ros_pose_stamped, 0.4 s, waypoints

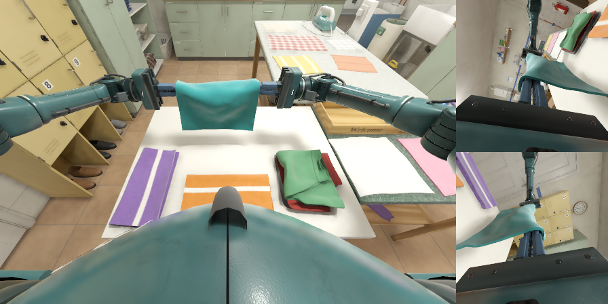R 570 -84 1059, 0 100 2, 10 -2 100, 4. L 566 143 1056, -1 -100 1, -11 -1 -99, 4. Base. Head 0 52. Camera 105 0 1335, 62 0 -78, 0 -100 0
right_pose: {position: {x: 0.5701, y: -0.0839, z: 1.0589}, orientation: {x: -0.035, y: -0.700, z: -0.713, w: 0.034}}
right_gripper: {position: 0.0039}
left_pose: {position: {x: 0.5658, y: 0.1433, z: 1.0560}, orientation: {x: 0.035, y: -0.702, z: 0.710, w: 0.040}}
left_gripper: {position: 0.0045}
base: {forward: 0.0000, left: 0.0000, turn_left: 0.000}
head: {pan: -0.001, tilt: 0.901}

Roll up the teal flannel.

right_pose: {position: {x: 0.5695, y: -0.0854, z: 1.0538}, orientation: {x: -0.125, y: -0.689, z: -0.702, w: 0.126}}
right_gripper: {position: 0.0019}
left_pose: {position: {x: 0.5649, y: 0.1436, z: 1.0513}, orientation: {x: 0.123, y: -0.691, z: 0.699, w: 0.133}}
left_gripper: {position: 0.0016}
base: {forward: -0.0001, left: 0.0000, turn_left: 0.000}
